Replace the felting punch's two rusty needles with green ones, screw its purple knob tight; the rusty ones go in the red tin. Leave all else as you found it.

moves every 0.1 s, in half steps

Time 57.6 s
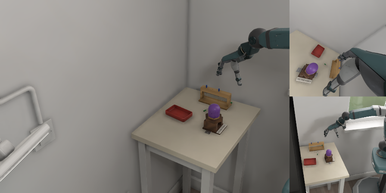C531 R579670565501600500443500582096t515488623i521606624m504606625e647602471

hold
R497506501499504504500
R492516504497512508500
R490526505496518513500
R489534503494522517500
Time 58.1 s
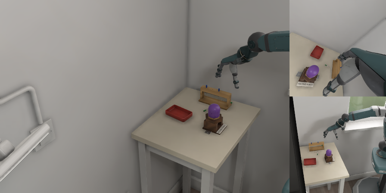C531 R577674566493600498452498588096t515488623i521606624m504606625e647602472

R490538499492522518500
R493540496492524518500
R496542492494524519500
R498542487494524519500
R501540485492522518500
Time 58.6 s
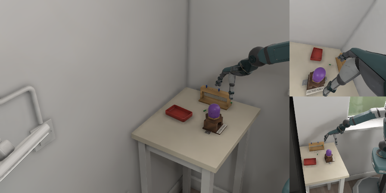C531 R575685563475597495472498596096t515488623i521606624m504606625e646602473

R502538486492522518500
R502532486495518515500
R504524489496514511500
R503516492497508508500
hold
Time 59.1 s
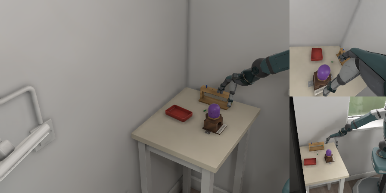C531 R575691561463593495485500599096t515488623i521606624m504606625e647602472

hold
R497502501t500501500i500499500m500499500
R487516502498498499500t500512501i500488501m500488500
R474530502500496500500t500511501i500487501
R470536503500496500500t500514501i500487501m500488500
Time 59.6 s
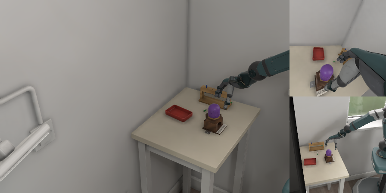C531 R572696561463593494483500599082t515498624i521594625m504596625e644602475

R472534501500496500500t500512500i500489500m500488500
R475534500500496500500t500504500i500498500m500499500
R480534498500496500500t500513500i500492500m500496500
R484530497t500502500i500499500m500499500
R489526496500498500500t500513500i500492500m500494500
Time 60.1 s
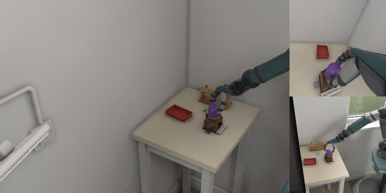C531 R566704561464593492480500598061t515511625i521585626m504589625e639604481

R494516498t500498500i500500499
R498506499t500507500i500495500m500498500
Rt500495500i500502500m500499500
Rt500503500i500495500m500495500
R500500500t500503500i500495500
Rt500504500i500495500m500495500
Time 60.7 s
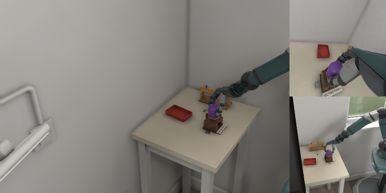C531 R566706561464593492479500598051t515514625i521579625m504582626e638605482

Rt500504500i500495500m500495500
Rt500499500i500501500m500495500
Ri500501500m500495500
Rm500498500
Rt501511498i500492499m500497499
Rt501522496i500485498m500493498
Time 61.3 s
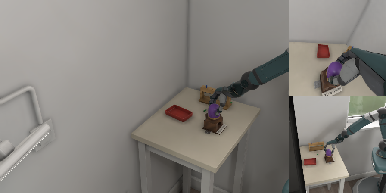C531 R566706561464593492479500598045t515517624i521577625m504577626e638605482

Rt502530493i499480496m500490497
Rt502528493
Rt502529492i499480495m500488497
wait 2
Rm501489497
R500500500501498498500
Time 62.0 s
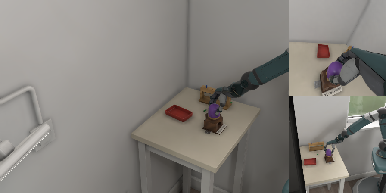C531 R566706561464593492479500598043t515518624i522576625m503576625e638605482

R498498499503488491500
R496498501506478483500
R496498501507474479500
R496498499507472479500
R494498498509470480500
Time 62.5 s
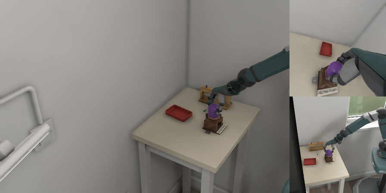C531 R565706561479597492462500592042t519518624i521576625m504575625e636605484

R495498496511470480500t497529492i499481496
R495498496510472482500
R493498496510472482500t493528492
R494500494510470482500
R496500494511470485500
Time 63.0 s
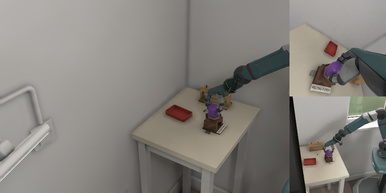C531 R565706561497600498439500579041t521519624i520576625m503574625e635606484

R496500494513470485500t491528493
R496500494513470485500
R497500495515472486500
R499502496515472488500
R499502496517472487500
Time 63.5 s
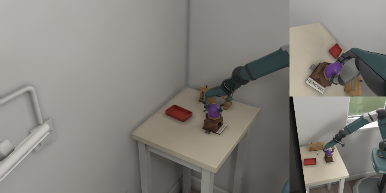C531 R565706560509599512421500561042t514518624i521575625m504576626e635606484

R501502498519470487500
R501502498518472489500
R503502499520472490500
R503502497522472490500
R503502497522474490500t500529492
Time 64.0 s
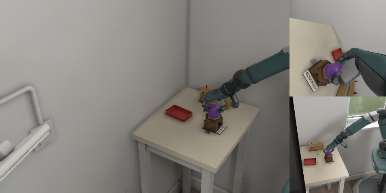C531 R565706559513594532407500538042t513518624i521574625m504576626e635605482

R502500501515484494500
hold
R503500503t502529492i499483496m501488496
hold
R500500500500500500500
